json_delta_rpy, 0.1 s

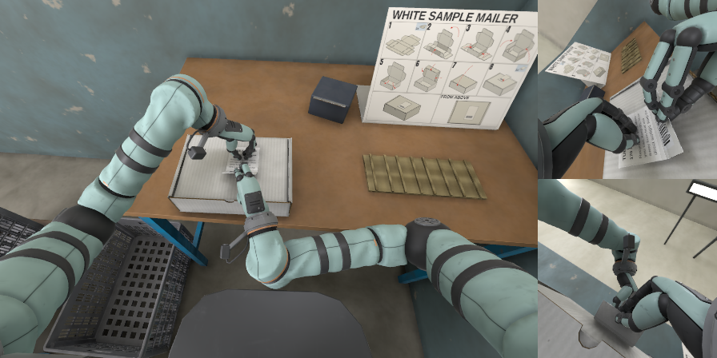R 417 80 914, 83 35 -44, 45 3 89, 0, tips 13 32 104, 16 42 105, 4 41 104. L 482 79 892, -1 4 -100, -39 92 4, 3, tips 12 -31 104, 18 -47 105, 3 -47 105. Base. Head 2 50. Camera 142 3 1335, 53 2 -85, 3 -100 0

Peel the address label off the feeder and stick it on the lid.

{"right": {"position": {"x": -0.6, "y": 0.0, "z": 0.5}, "rotation": {"roll": 0.0, "pitch": 0.5, "yaw": -0.1}, "thumb": {"thumb_x": 0.0, "thumb_y": -1.9, "thumb_z": 0.3}, "index": {"index_x": -0.2, "index_y": 1.2, "index_z": 0.0}, "middle": {"middle_x": 0.0, "middle_y": 0.9, "middle_z": -0.1}}, "left": {"grip": 0.10}}
